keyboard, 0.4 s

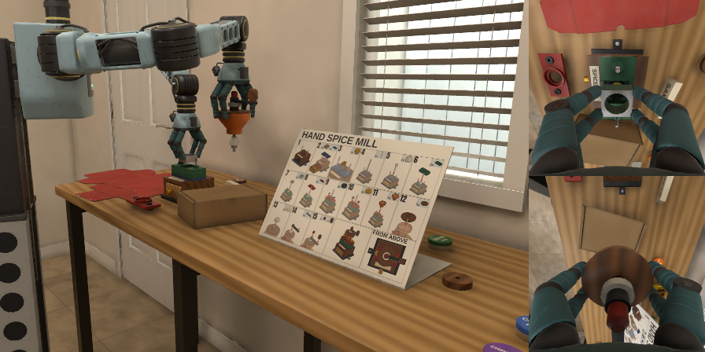R -82 104 1289, 0 100 0, 74 0 67, 76, tips 19 -45 131, 19 47 131, -19 47 131, -19 -45 131. L -248 254 1504, 0 100 0, 74 0 67, 38, tips 18 27 130, 19 -27 131, -19 -27 131, -19 27 131. Base. Camera 406, 0 21 98, 100 -1 0

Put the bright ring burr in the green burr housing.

R> x15 L> f10 w1 e1 j4 x15
